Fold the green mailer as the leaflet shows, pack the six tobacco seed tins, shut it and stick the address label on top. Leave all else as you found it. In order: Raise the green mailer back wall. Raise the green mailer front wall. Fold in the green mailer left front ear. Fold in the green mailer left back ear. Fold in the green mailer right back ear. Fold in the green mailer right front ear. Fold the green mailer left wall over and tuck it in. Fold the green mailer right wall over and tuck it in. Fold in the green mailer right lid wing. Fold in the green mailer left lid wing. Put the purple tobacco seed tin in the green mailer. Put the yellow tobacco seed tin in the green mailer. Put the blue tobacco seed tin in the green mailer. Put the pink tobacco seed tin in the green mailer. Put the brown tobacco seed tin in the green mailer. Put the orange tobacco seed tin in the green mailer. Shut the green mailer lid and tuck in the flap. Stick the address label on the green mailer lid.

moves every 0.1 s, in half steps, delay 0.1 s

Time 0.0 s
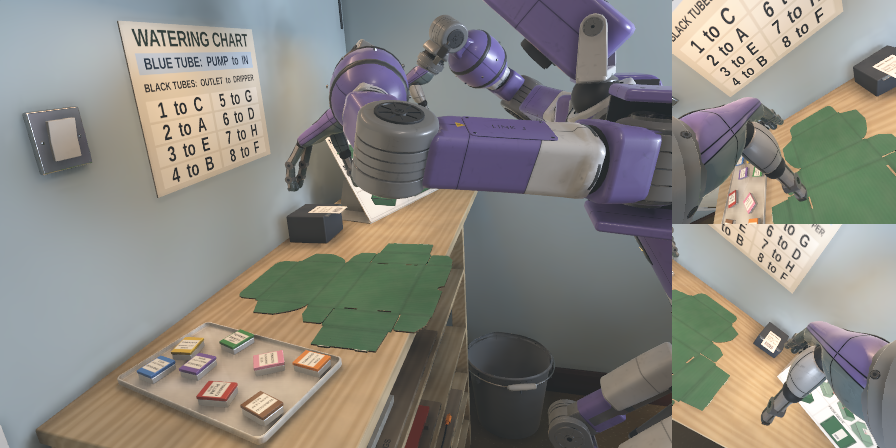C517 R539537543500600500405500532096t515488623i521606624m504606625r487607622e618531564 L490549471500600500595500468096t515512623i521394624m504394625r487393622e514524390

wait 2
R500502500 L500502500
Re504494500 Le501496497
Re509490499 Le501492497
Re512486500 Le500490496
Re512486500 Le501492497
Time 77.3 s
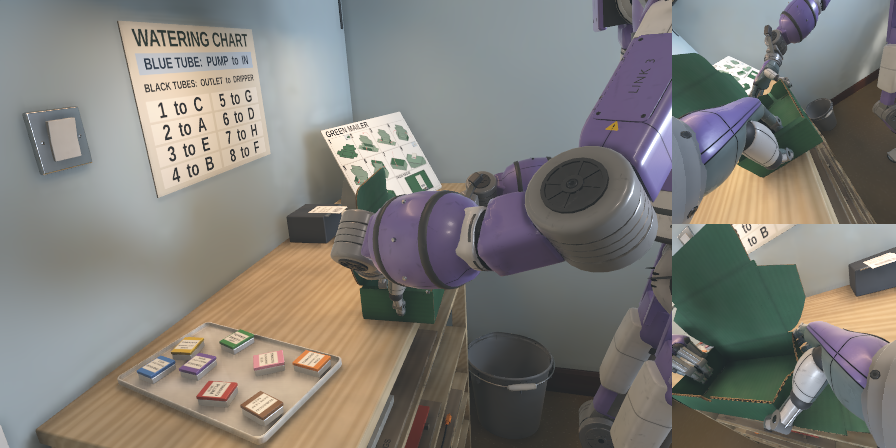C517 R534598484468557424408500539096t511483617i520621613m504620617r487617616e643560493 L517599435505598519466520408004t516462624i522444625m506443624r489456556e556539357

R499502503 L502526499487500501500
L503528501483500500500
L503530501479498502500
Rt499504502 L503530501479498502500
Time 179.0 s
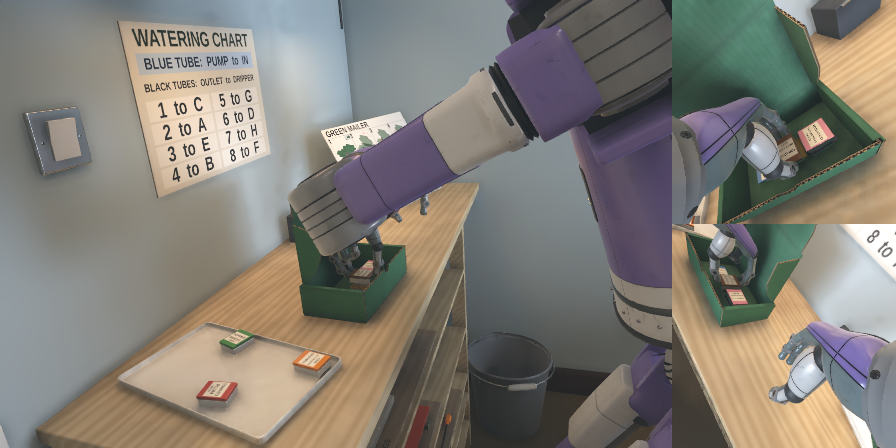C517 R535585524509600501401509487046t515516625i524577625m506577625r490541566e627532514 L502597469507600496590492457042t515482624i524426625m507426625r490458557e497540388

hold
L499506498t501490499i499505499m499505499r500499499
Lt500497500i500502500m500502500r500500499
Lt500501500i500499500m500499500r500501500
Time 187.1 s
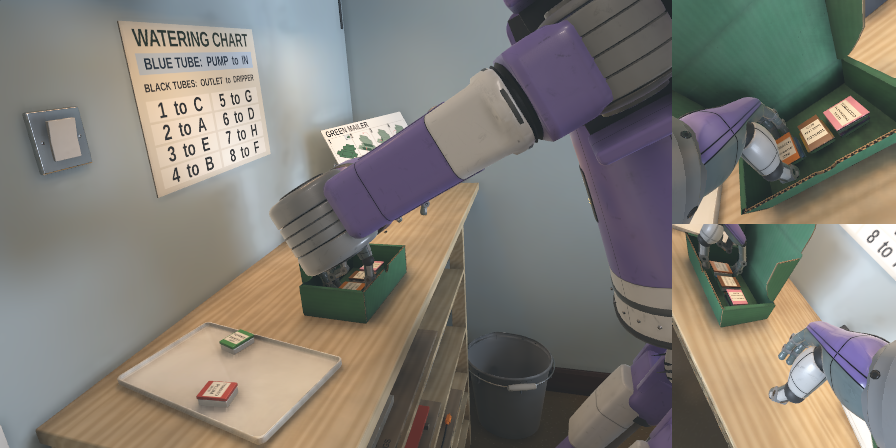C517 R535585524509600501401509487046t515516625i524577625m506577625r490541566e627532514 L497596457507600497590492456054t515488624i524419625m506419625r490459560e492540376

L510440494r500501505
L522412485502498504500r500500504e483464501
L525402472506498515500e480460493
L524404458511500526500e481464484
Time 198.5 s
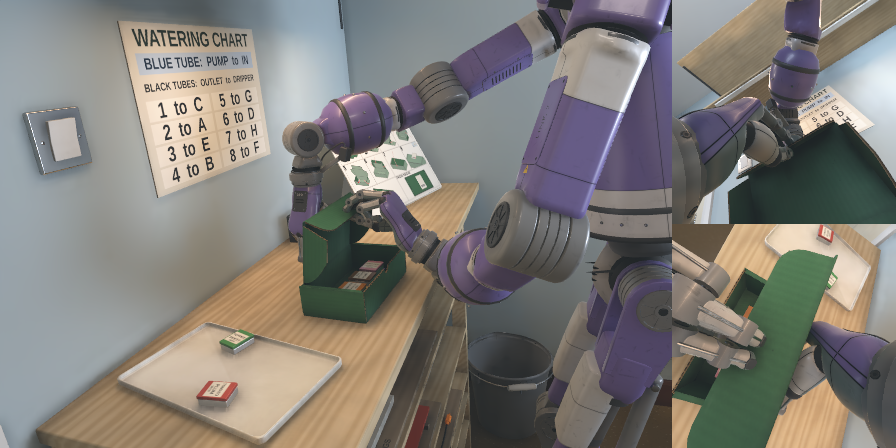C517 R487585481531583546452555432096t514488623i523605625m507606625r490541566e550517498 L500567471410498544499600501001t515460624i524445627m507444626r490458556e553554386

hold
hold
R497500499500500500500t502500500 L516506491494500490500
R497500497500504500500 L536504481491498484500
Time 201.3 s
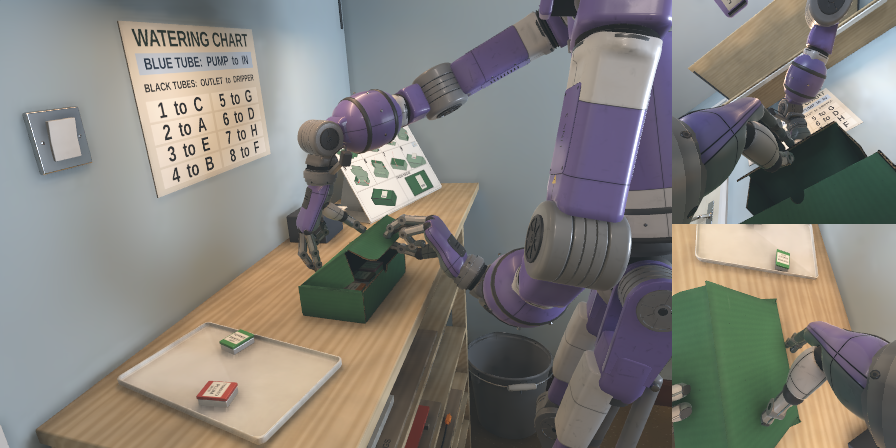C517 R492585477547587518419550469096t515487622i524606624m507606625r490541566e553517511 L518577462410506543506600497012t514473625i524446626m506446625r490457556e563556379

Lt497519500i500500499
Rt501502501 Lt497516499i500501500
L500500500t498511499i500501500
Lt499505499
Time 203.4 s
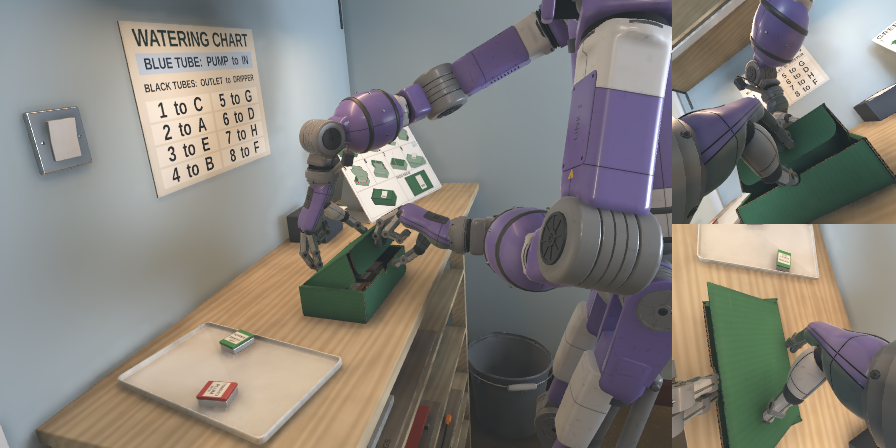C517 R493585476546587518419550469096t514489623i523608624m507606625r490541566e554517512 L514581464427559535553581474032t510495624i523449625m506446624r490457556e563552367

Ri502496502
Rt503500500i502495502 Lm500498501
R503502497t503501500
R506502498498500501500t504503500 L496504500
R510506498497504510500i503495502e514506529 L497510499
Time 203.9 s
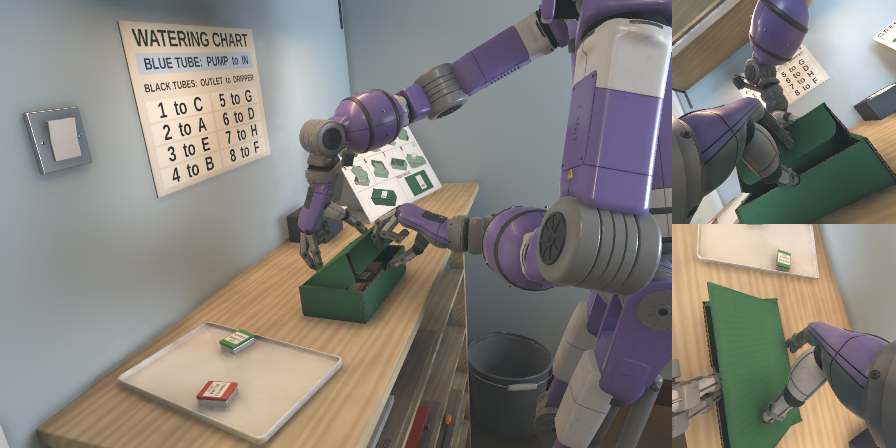C517 R493585476546587518419549469096t514489623i523607624m507606625r490541566e554518513 L514581464427559535553581474032t510495624i523449625m506446624r490457556e563552368

R512510497494508517500e525512546 L499518498i501497501
R516514496491508521500t505502501i503494502 L499522498
R516516498490506523500t505503501 L500524500i501497501m500496502
R516516498490504523500i503493502 L501524497m500493503
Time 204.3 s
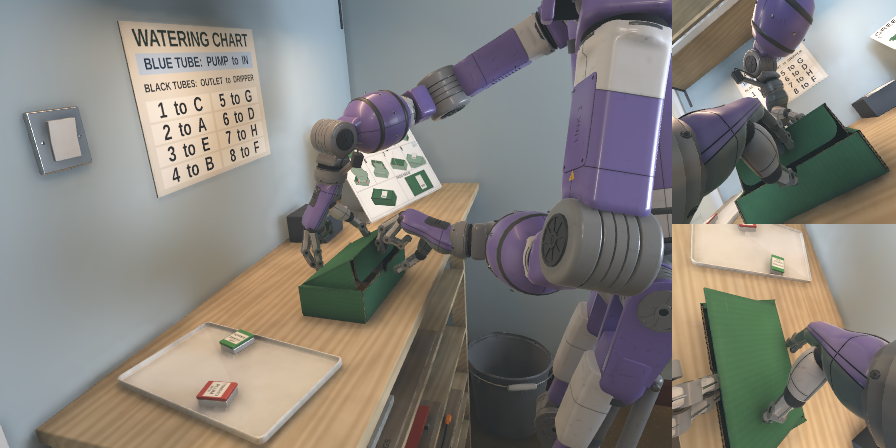C517 R494586476536592513412538472096t514489622i523607624m507606625r490541566e559520521 L515585463427559535553581474030t510495624i523450625m506451622r490457556e564553368

R516516496491504521500 L503520497i500497501m501493503
R513514495493502516500 L499510498i500497501
Lm501492503
hold
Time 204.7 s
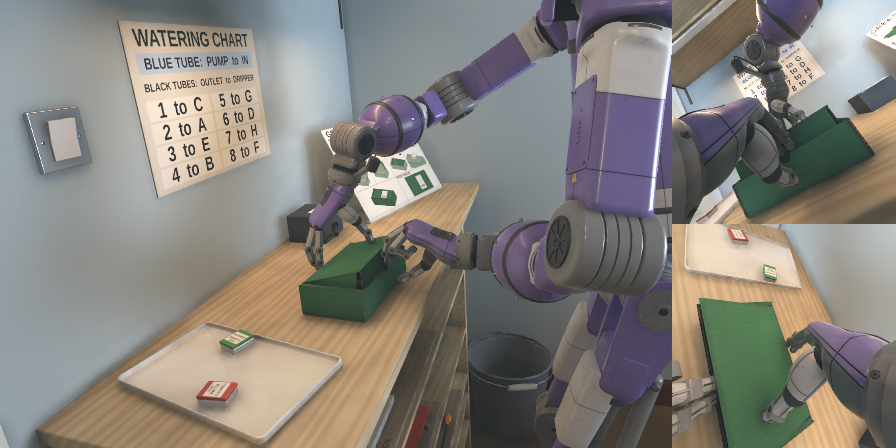C517 R495588476526596508407527473096t515489622i524607624m507606625r490541566e563523525 L517589463427559535553581474028t510495624i523451624m506452622r490457556e565554369

Ri503493503 Lm500491504
hold
R506508498496498506500t501513503i501493502m500495500 L496494500i501498501m500495502
R503512501494500513500t500518502i500495502m500489500 L503492497i500499500m500499500e494496496
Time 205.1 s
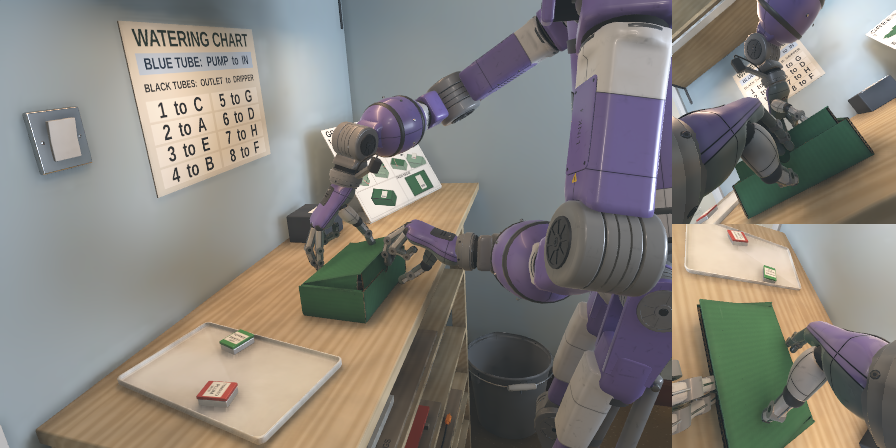C517 R495588476525596508407527473096t515490623i524607624m507606625r490541566e563523526 L517589463427559535553581474028t510495624i522451624m506452622r490457556e565553368

R501516504494500522500t500519502m500488500 L507484495t500501500
R503516503493500526500m500488500 L509474494t500502500i500498500m500500499
R503504503494500522500t500511500i500501500m500488500 L507470491496502495500t501500500i500494501m501494501r500501502
R498480505494498513500t500511500m500488500 L497476486489508483500t503495500i501487501m501486502r500502506
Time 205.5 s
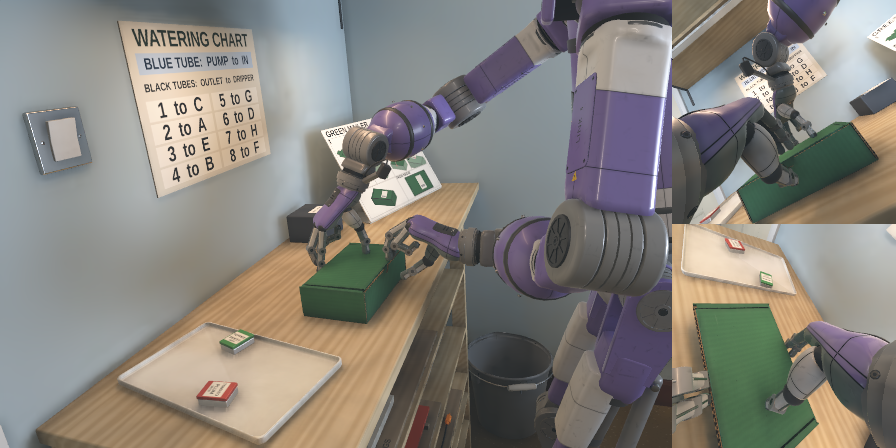C517 R495590476512599504405512473079t515504624i523604625m506591625r490541566e569526530 L518585462427559535553580474031t510496624i522450624m506450622r490457556e565552365

R499464520496500512500t500511500m500488500 L488486481481514475500t504491500i501483501m501483503r500503507
R513460544492506523500t500510500m500503500 L484492483480516471500t503491500i501486500r500502506
R530468565488510530500t500509500 L486498486479516470500t502492500i501492500m500493501r500501504
R538478580485510534500t500508500 L486500491479516470500t501493500e450462477
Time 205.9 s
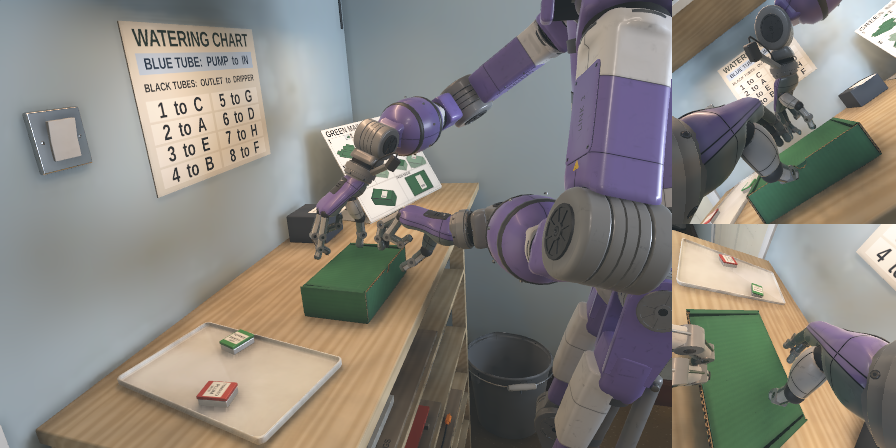C517 R496583482499600499403499475062t515517624i524604625m506584626r490541566e580526540 L517583458443576532564565459039t514487624i523433625m507433625r490460564e558545357

R533482582485510534500t500508500 L484502493477514470500t501494500r500500502
R527488580485510534500t500502499i500495501m500493499r500500499 L483506496477514470500t501495500
R527492584486510536500t500497500i500498501m500498500r500499500 L482508498479516470500t501495500
R528498586486510536500t500501500i500494500m500494500 L485508500479516470500t500495500
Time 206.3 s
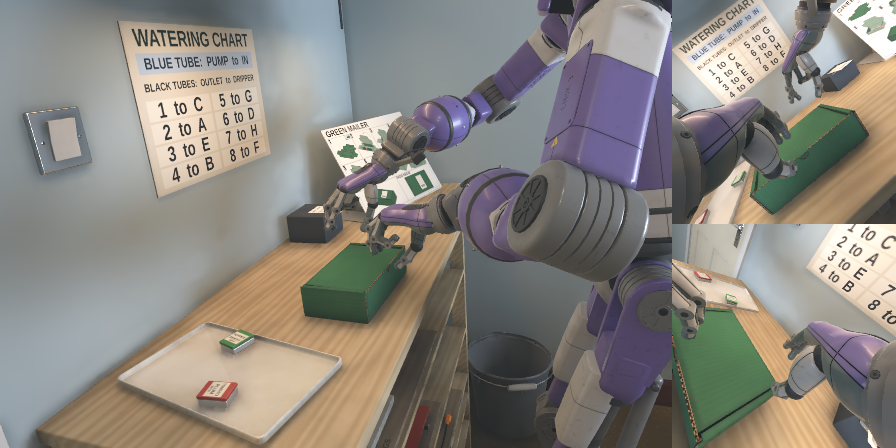C517 R502579499474596490405472483053t515524624i523600626m506585625r490541566e602528550 L514584456464590524570543443034t515480624i524431625m507431625r490460566e547538356

R523500584487510533500t500500501i500493499m500491500 L486508501479514470500
R521502584487512533500t500501500i500492499m500488500 L484510502479514470500
R515504582486512536500t500501500i500491499m500488500 L488514503483512474500
R515508587486510536500t500502500i500489500m500495500 L494520502
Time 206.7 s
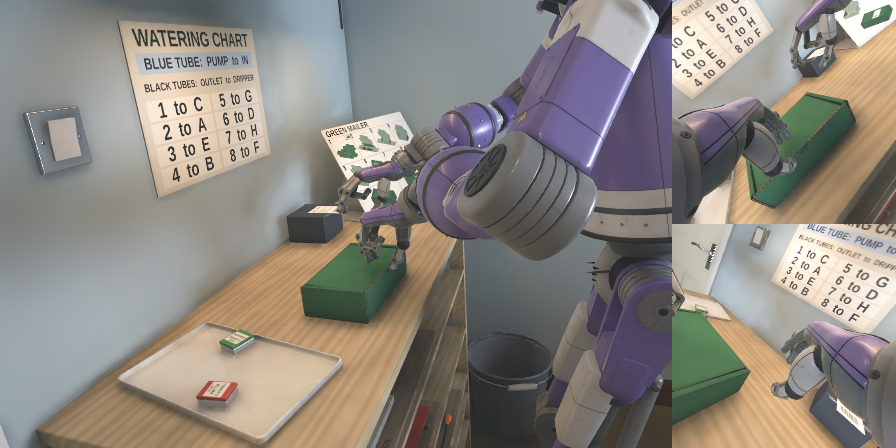C517 R506578516450585484414449494045t515523624i523591626m506575625r490540566e620533549 L511586456486598512570519431030t515476624i524431625m507431625r490460566e537532358

R516512588488510535500i500488500m500495500 L500516500496502495500
R511514588488512535500t500502500i500488500m500497500 L502496499
R507520588486512536500i500488500m500497500 L496480500499506498500
R500522586486512536500t500499500m500499500 L487482499497520499500e474466493
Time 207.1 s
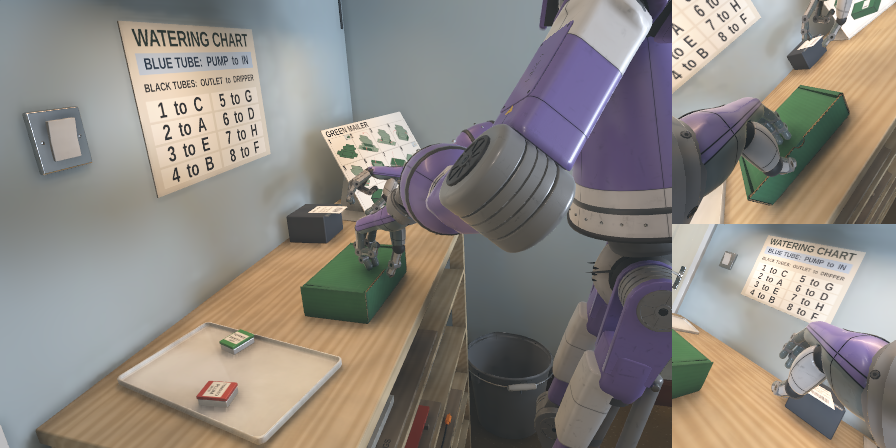C517 R507580536427566481432427506031t515526625i523575625m506568625r490540566e628543538 L511587456491599510568514428030t515475624i524431625m507431625r490460566e536531359

R491526581487512533500t501509498i500498500m500495499r500501499e454544445 L480490497493532499500
R480530575487512533500t500501500i500498500m500499500r500501500e422534451 L477494496491536499500
R477528556490510528500t500502500i500498500m500499500e413518466 L478492498493536499500
R485516527493506516500t499496501i500496500m500502501e447506485 L478494498493534499500
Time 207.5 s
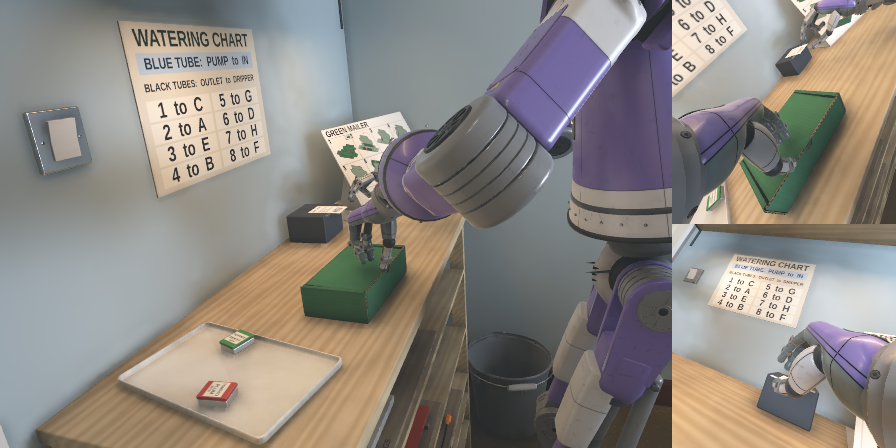C517 R505584551414547482450415517024t516529624i523571626m506566625r490541566e613550529 L507585456493600507551509414030t515475624i524431625m507431625r490460566e529522358

Re485502495 L478492498493534499500
Rm500501500 L480492497492536497500
Rt500499500 L478490500492536497500
L477492501493538499500
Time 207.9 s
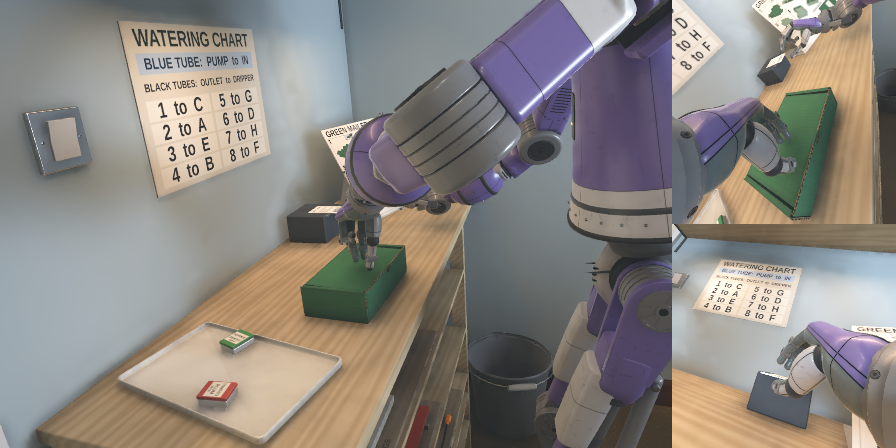C517 R503585553411543482454413519026t515526625i523568625m506567625r490541566e611550528 L502583455496600502524503403030t515475624i524431625m507431625r490460566e522513361

L477494501493538499500
L477494501493536499500
L477492503490536497500
L477492503490536497500
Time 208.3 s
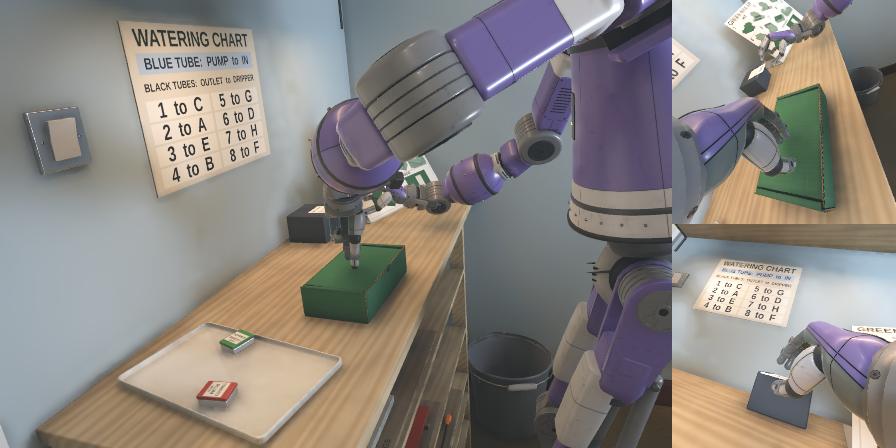C517 R503585553412543482454413519026t515526625i523568625m506567625r490541566e611550528 L498582455496600499501499400030t515475624i524431625m507431625r490460566e517508366

L478492504493538499500
L478492504493538499500
L478492504491538499500
L476492505491538499500
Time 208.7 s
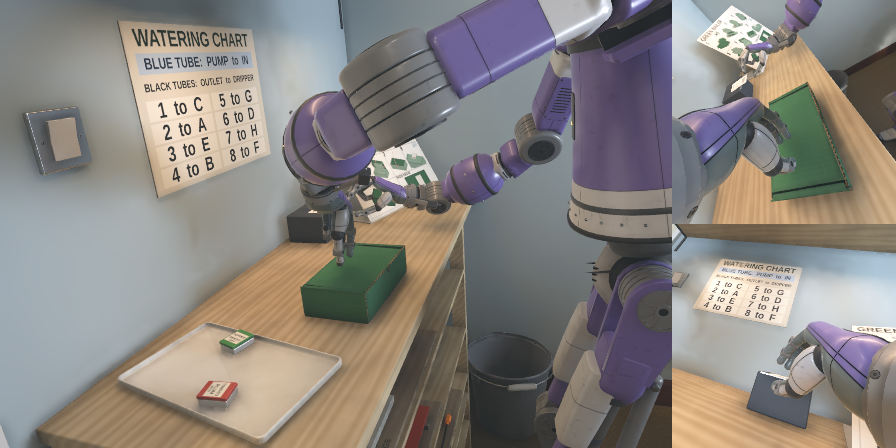C517 R503585553412543482454413519026t515526625i523568625m506567625r490541566e611550528 L493580456496600494474493404030t515475624i524431625m507431625r490460566e514508374

L482494503493530499500
L490496502497516499500
hold
hold
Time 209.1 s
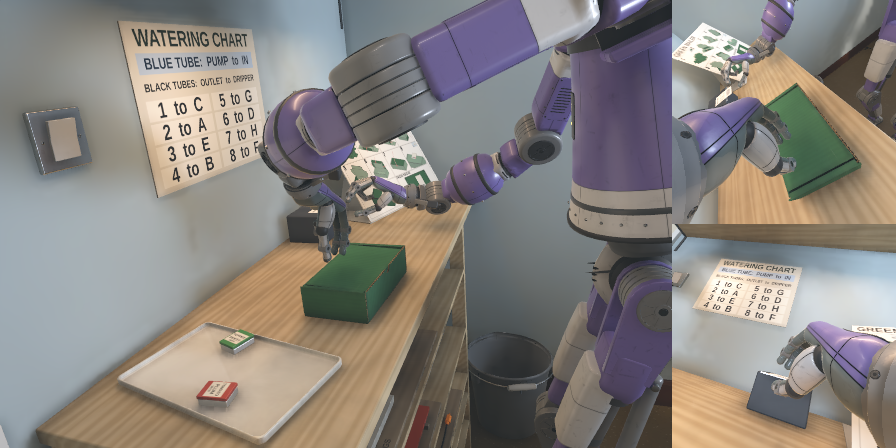C517 R503585553412543482454413519026t515526625i523568625m506567625r490541566e612550528 L490579457496600491457490410030t515475624i524431625m507431625r490460566e512508379

hold
R483502507t500505500i500495500m500496500
R467506515t500506500m500495500
R457506517i500495500m500495500
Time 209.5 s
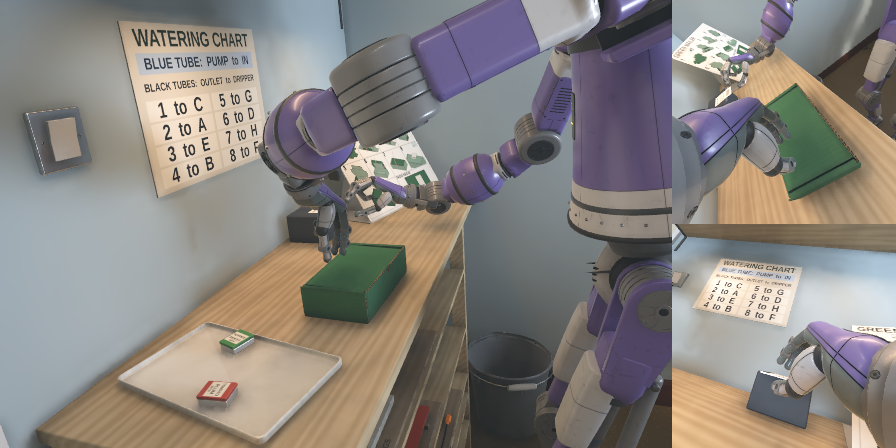C517 R501586554412543482454413519022t515528625i523565626m506565625r490541566e606549529 L490579456496599491457490410030t515475624i524431625m507431625r490460566e512508379

R463506515t500505500i500494500m500495500
R476502510t500505500i500495500m500495500
Rt500505500i500494500m500495500
Rt500505500i500494500m500495500
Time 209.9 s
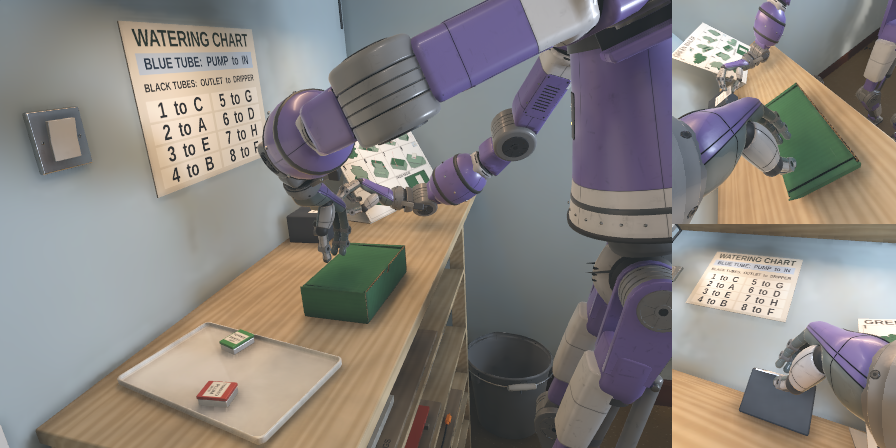C517 R495586556411543482454413519009t515535625i523559626m506559625r490541566e597546529 L490579456496599491457490410030t515475624i524431625m507431625r490460566e512508379

Rt500505500i500494500m500495500
Rt500505500i500494500m500495500
Rt500501499i500498499m500499499
Rt500506497i499497498m499496497r500500499
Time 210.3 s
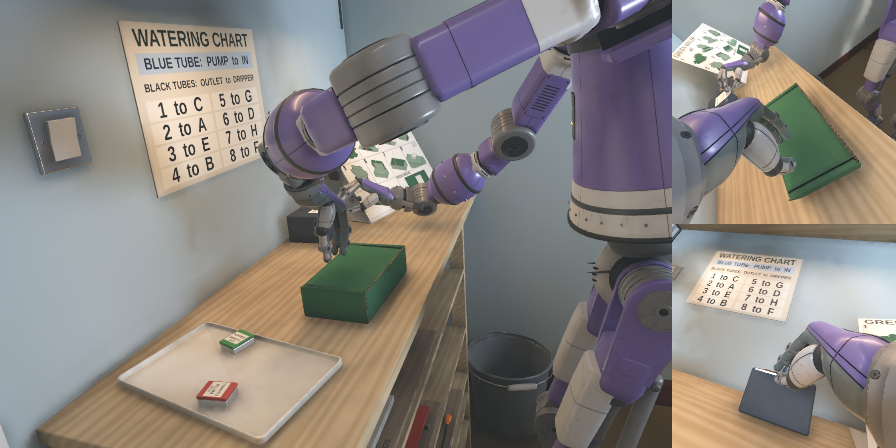C517 R495586556412543482454413519000t515538625i524553626m507555627r490541566e597547529 L490579456496599491457490410030t515475624i524431625m507431625r490460566e512508379

Rt501512495i499495497m499494496r500500497
Rt502516494i499496497m499493496
Rm500493497r500500497
R506498500r500500497
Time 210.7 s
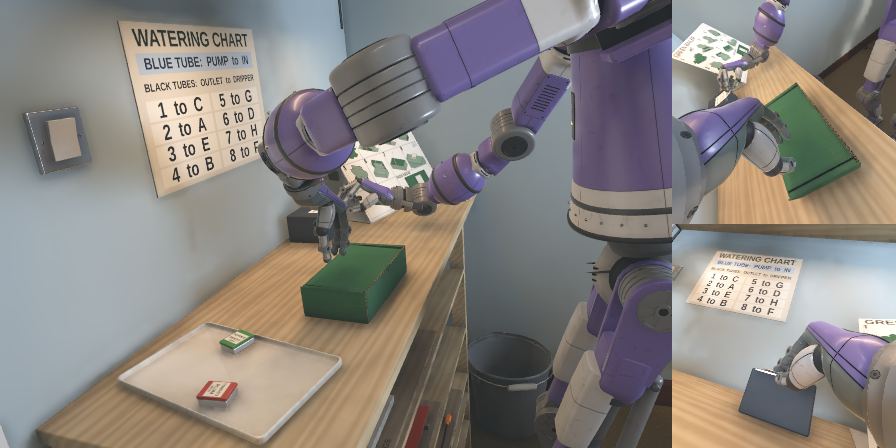C517 R495586556411543482454413519000t515540624i523551626m506555625r490541563e597547529 L490579456496599491457490410030t515475624i524431625m507431625r490460566e512508379

R514490497t501511496i498493497
R529474491r500500497
R545458482
R554444468t500505498i499495498m499496498r500501497
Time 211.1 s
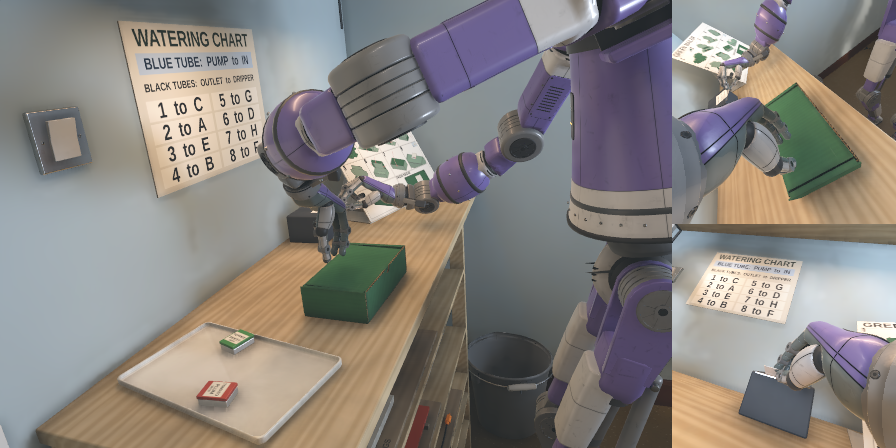C517 R500581554412544482454414519000t515542623i523552625m507554625r490541559e610549530 L490579456496600491457490410030t515475624i524431625m507431625r490460566e512508379

R556440456t500507498i499494498m499495498r500501497
R536458466t501509497i499494497m499495497
R516482485t501511496i499493497m500494497r500501498
Rt501509497i499495498m500495498
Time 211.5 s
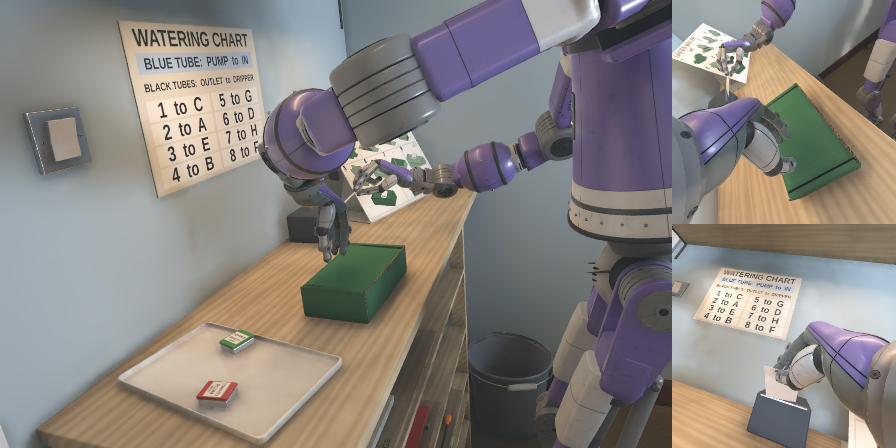C517 R508573548412544483453414519000t515542623i524552625m506553625r490542556e626550530 L490579456496600491457490410030t515475624i524431625m507431625r490460566e512508379

Rt501506498i499496498m500496498r500501499
hold
hold
Rt500506498e499494509
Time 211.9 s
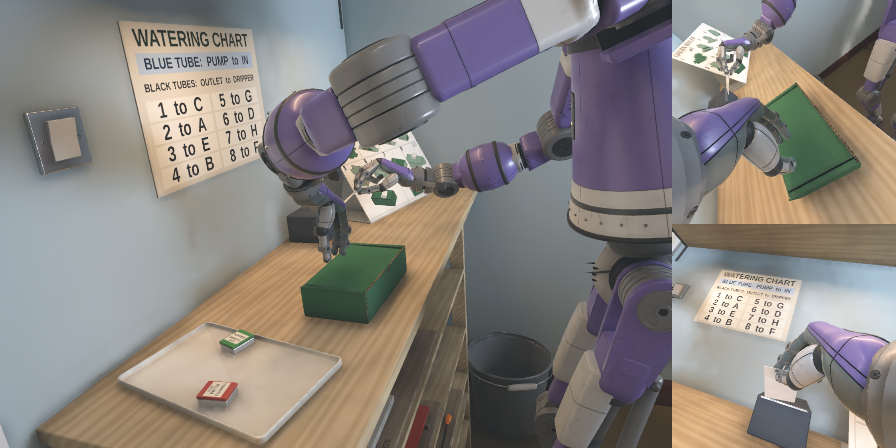C517 R508573548412543482454413519000t515541623i524552625m507553625r490543555e625550530 L490579456496599491457490410030t515475624i524431625m507431625r490460566e512508379

Re500484522
Re500478532
Re499476535
Re498474533
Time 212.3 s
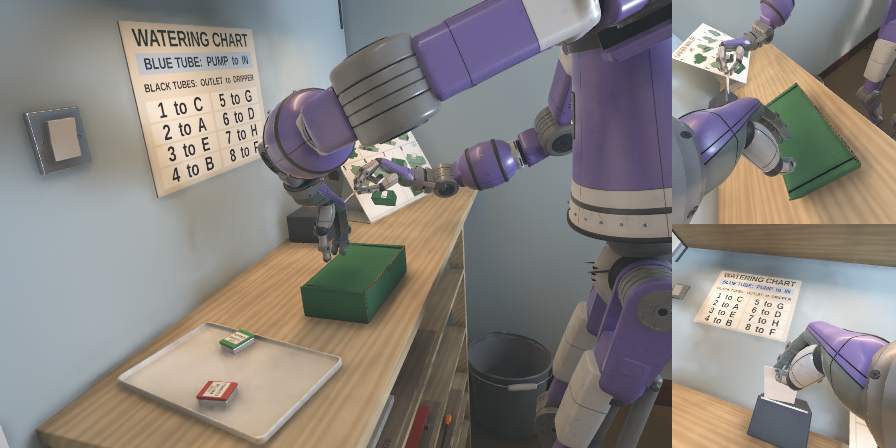C517 R508573548412543482454413519000t515541623i524552625m507553625r490543555e626546535 L490579456496599491457490410030t515475624i524431625m507431625r490460566e512508379

Re496472532
Re494472533
Re491472532
Re489470532
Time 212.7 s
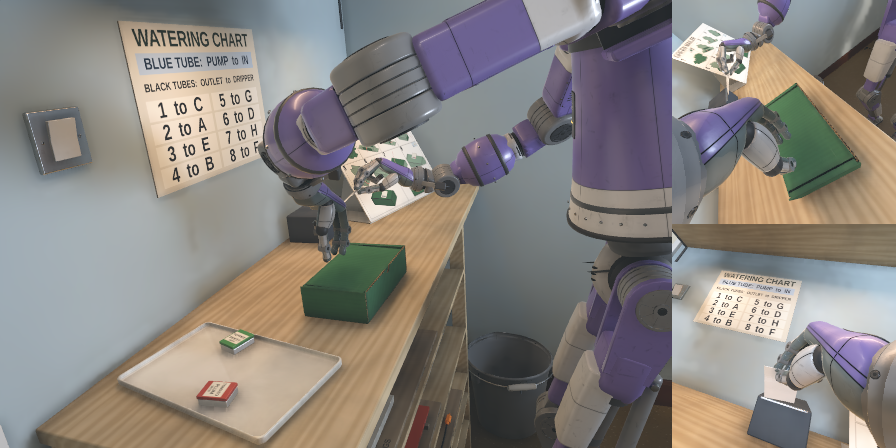C517 R508573548412543482454413519000t515541623i524552625m507553625r490543555e624540542 L490579456496599491457490410030t515475624i524431625m507431625r490460566e512508379

R499498498e488472529
R504500468
R508496424
R509496393500502500500
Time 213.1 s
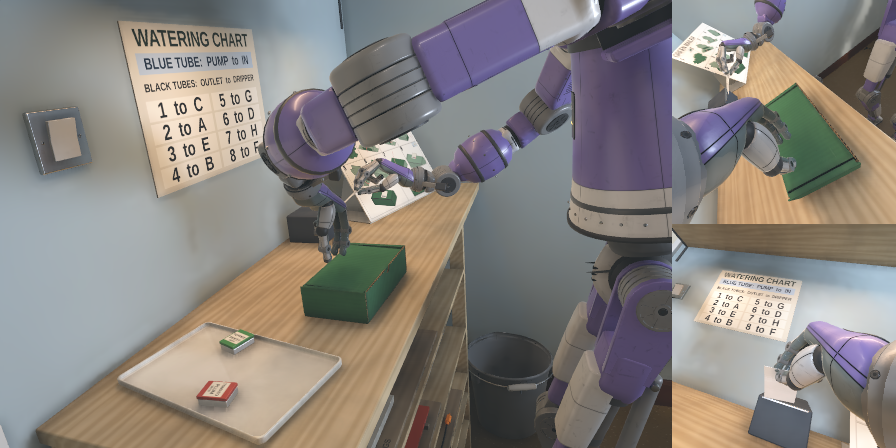C517 R508573544412543482454413519000t515541623i524552625m507553625r490543555e626538544 L490579457496599491457490410030t515475624i524431625m507431625r490460566e512508379

R509496389
R508496389
R505498388500502500500
R502500387
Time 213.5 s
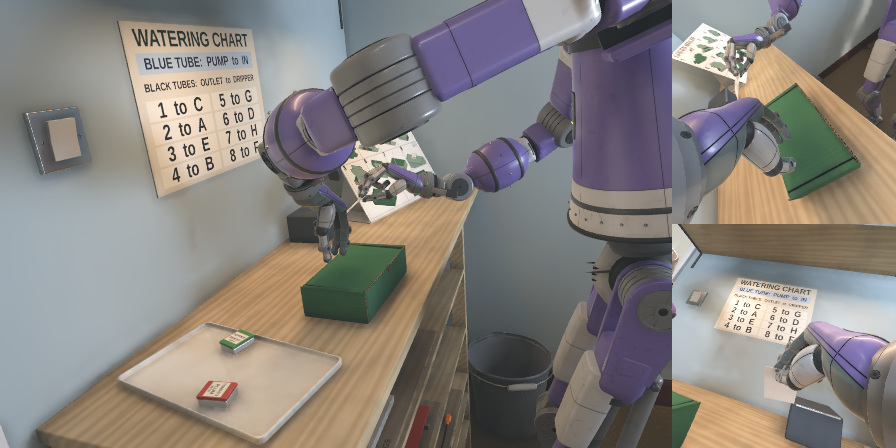C517 R510572520411543484454413520000t515541623i524552625m507553625r490543555e632548531 L490579456496599491457490410030t515475624i524431625m507431625r490460566e512508379

R501502388 L500500500
R496502392501502502500e501538422
R494504388
R490504390
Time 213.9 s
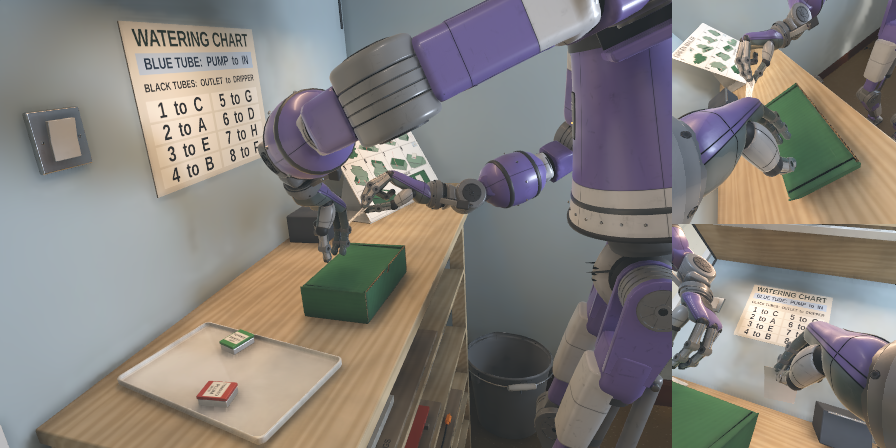C517 R510573496411543485455413521000t515541623i524552625m507553625r490543555e633556513 L490579456496599491457490410030t515475624i524431625m507431625r490460566e512508379

R489508390500500500500
R491522402500502500500
R496536415e480512450
R505542447e484504481
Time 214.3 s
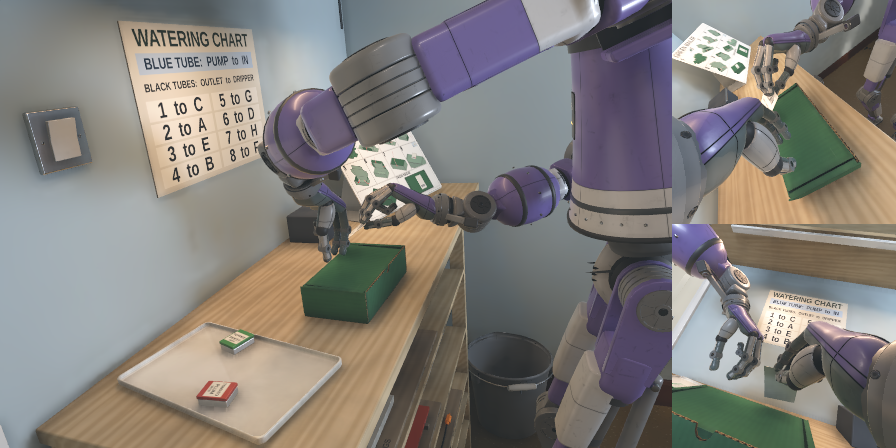C517 R508576475411543487455413521000t515541623i524552625m507553625r490543555e630561498 L490579456496599491457490410030t515475624i524431625m507431625r490460566e512508379

R511538474e491500499
R515536490e496500506 L510504520
R513538495e496500506 L523514542e493502531
R507526497e495500504 L529522555
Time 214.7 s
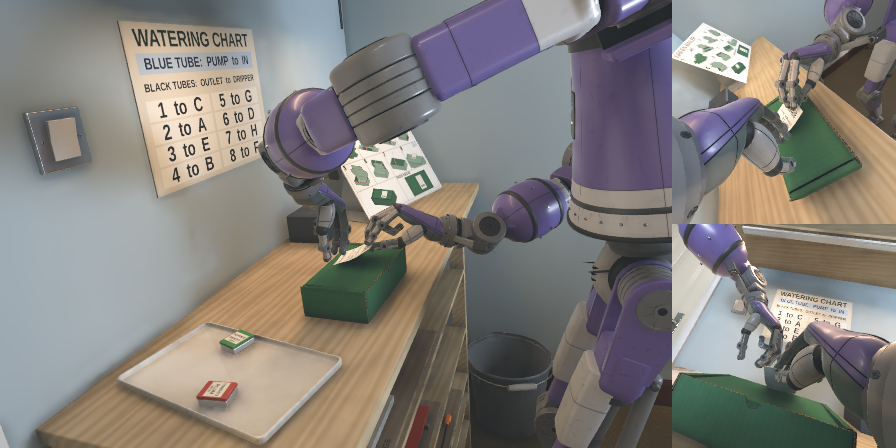C517 R510584469411543486455413521000t515541623i524552625m507553625r490543555e628561498 L492580459496600491457490410030t515475624i524431625m507431625r490460566e512508382

L523530553501498502500
R503504501499500498500 L520542535
L508538514
L501524502
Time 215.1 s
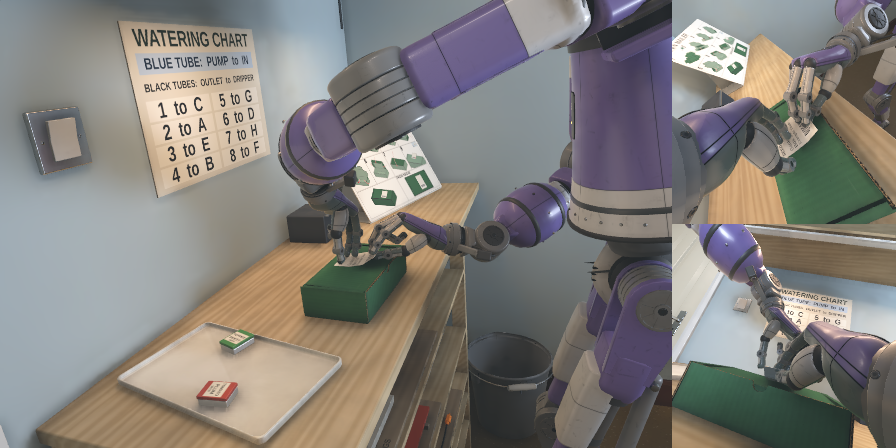C517 R511587469411543486455413521000t515541623i524552625m507553625r490543555e628561498 L496587468496599491458490410030t515475624i524431625m507431625r490460566e512512389

Li500498501
R499498498t501510496m499497498 Lm500499501
Rt502512496i499494498m499496498
Li499495502m500498502
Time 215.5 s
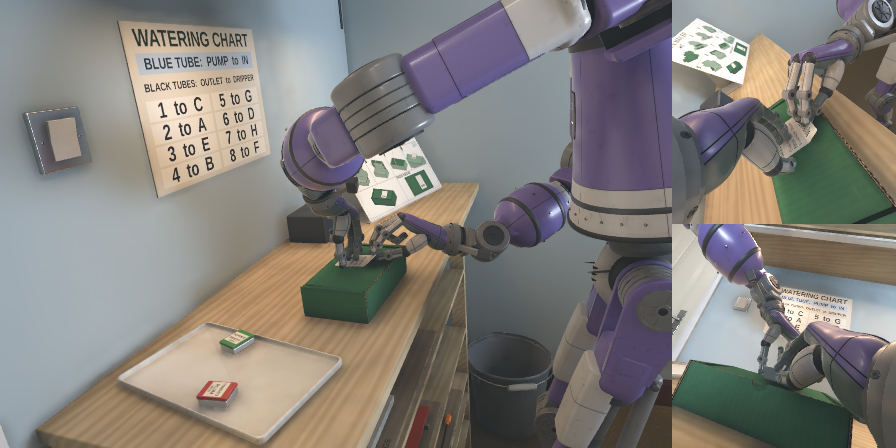C517 R511587469411544486454414521000t514540624i524552625m506552624r490543555e628561498 L496588469496600492458491410028t515475624i524434624m506432624r490460566e512512389

Ri498494498 Li499494502m500497502
Rt502513496i498494498
Rt502513495e495498515 Li500493502m500496502
Re485496532 Li500493502
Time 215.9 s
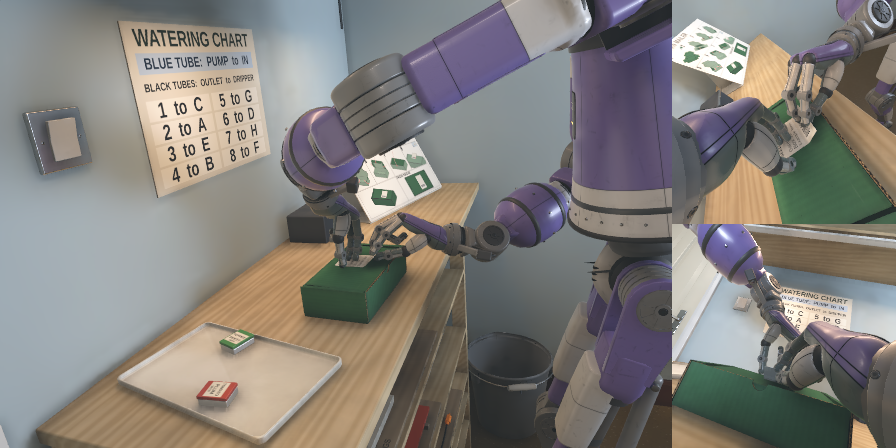C517 R511587469411544486454414521000t514540624i523552625m506552624r490543555e627561499 L496587469496600492458491410028t515475624i523434625m506432625r490460566e512512389

Re477494544 L499512496i500492502m500496502
Re474492547
Re469490547 Li501491501m500496502
Re467488546
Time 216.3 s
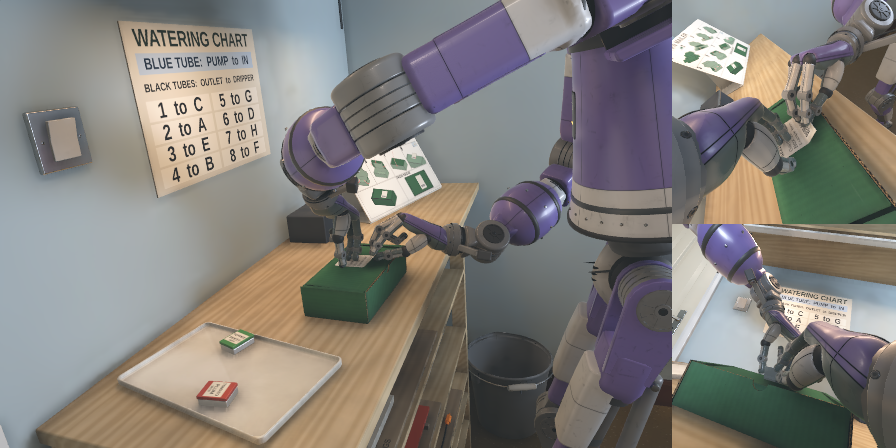C517 R511587469411543486455413521000t514540624i523552625m506551624r490543555e622559508 L496587469496600492458491410028t515475624i523433625m506432625r490460566e512512389

Rt501507498i499496499m500498499e470490538 Li501490501m500495502
R500496500t500501500i500499500m500499500
Rt500499500i500501500m500501500
Rt500499500i500502500m500502500 Li501490501
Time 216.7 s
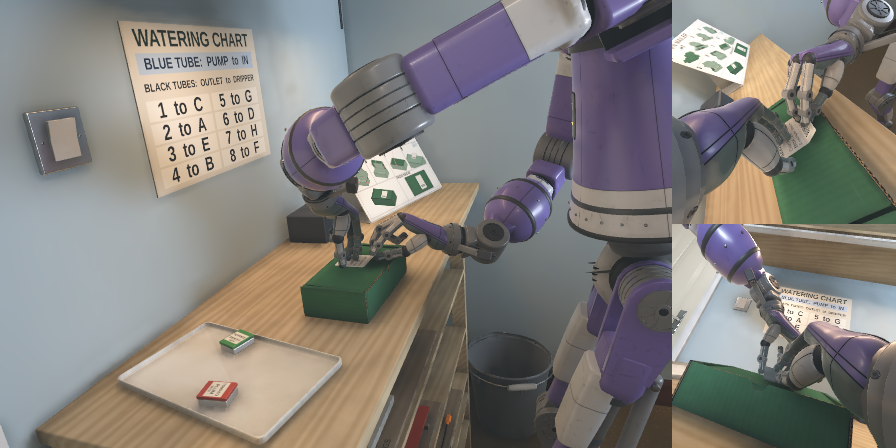C517 R511586469411543486455413521000t514539624i524552626m506551624r490543555e618558513 L496587469496600492458491410029t515475624i523432625m506431625r490460566e512512388

R500498500t501499500i500503500m500503500 Lm500495502
Rt501498499i500504500m500504500
R498498501t502494500i500508500m500507501r500499503
R498496501t502493499m500507501r500497506 L499514498i501492502
